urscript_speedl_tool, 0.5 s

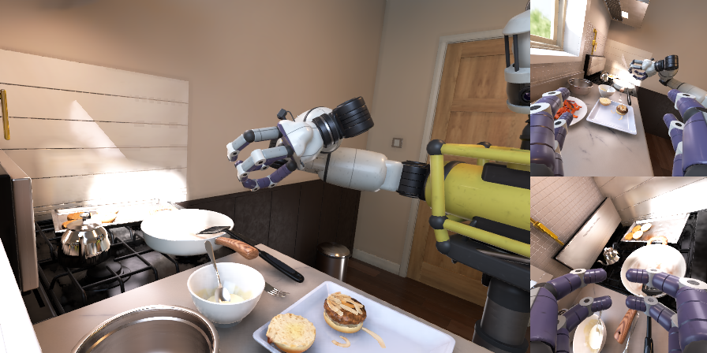R -67 139 756, -87 49 -5, 22 48 85, 35, tips 29 -35 212, 29 26 210, -29 26 210, -29 -26 210. L 402 133 229, -78 7 62, 58 -28 77, 202, tips 29 117 235, 29 -117 234, -29 -117 234, -29 117 234. Camera 381, 1 19 98, 100 -7 0

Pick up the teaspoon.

speedl(in_tool([-0.063, -0.063, 0.032, -0.44, -0.09, 0.37]), a=5) # right
rq_move(217) # right
set_thumb([0.000, 0.006, 0.001]) # right
set_index([0.000, 0.014, 0.006]) # right
set_middle([0.000, 0.014, 0.006]) # right
set_ring([0.000, -0.014, 0.006]) # right
speedl(in_tool([0.000, 0.000, 0.000, 0.00, 0.00, 0.00]), a=5) # left
rq_move(0) # left
set_thumb([0.000, 0.000, 0.000]) # left
set_index([0.000, 0.000, 0.000]) # left
set_middle([0.000, 0.000, 0.000]) # left
set_ring([0.000, 0.000, 0.000]) # left
